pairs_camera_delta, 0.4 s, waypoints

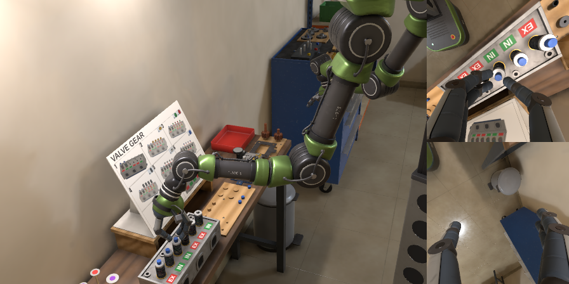R 506 -141 1995, -5 71 70, -69 -53 49, 126, tips 0 -75 146, 12 74 147, -12 74 147. L -115 278 1290, 12 85 51, -91 29 -28, 17, tips 0 18 146, 12 -17 147, -12 -15 147. Base. Camera 1867, -8 -86 -50

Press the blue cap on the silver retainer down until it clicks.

R: position x=+0 y=+0 z=+0 | L: position x=+20 y=+2 z=+6 rotation rx=-0.7 ry=-1.1 rz=+2.0 grip=-1 thumb thumb_x=+0 thumb_y=+0 thumb_z=+0 index index_x=+0 index_y=+0 index_z=+0 middle middle_x=+0 middle_y=+0 middle_z=+0 | base forward=+0 left=+0 turn_left=+0.0
